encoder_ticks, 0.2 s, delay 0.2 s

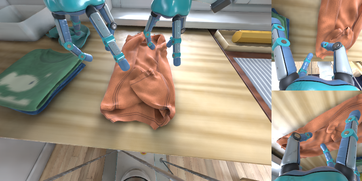R joints 73 33 -73 100 77 -85 -23, 417 -73 80, -1 3 -100, -23 97 3, 36, tips 0 -25 123, 93 0 111, 0 24 123, -95 0 110. L joints 85 41 -85 119 -96 75 49, 342 84 109, -3 -6 -100, 69 -72 2, 35, tips 0 24 123, 96 0 108, 0 -24 123, -96 0 109. Torso joints 400. Base. Head 0 56. Camera 148 0 239, 56 0 -83, 0 -100 0
2878,2422,1214,3187,2920,1076,1786,36,0,-25,123,93,0,111,0,24,123,-95,0,110,3009,2511,1080,3400,958,2896,2606,35,0,24,123,96,0,108,0,-24,123,-96,0,109,400,0,0,2048,2049,2686

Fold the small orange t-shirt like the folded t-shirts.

2883,2461,1195,3302,2931,1082,1703,40,0,-26,123,96,0,108,0,27,123,-97,0,109,3005,2500,1076,3428,947,2905,2714,40,0,26,123,96,0,108,0,-27,123,-96,0,109,400,0,0,2048,2049,2686
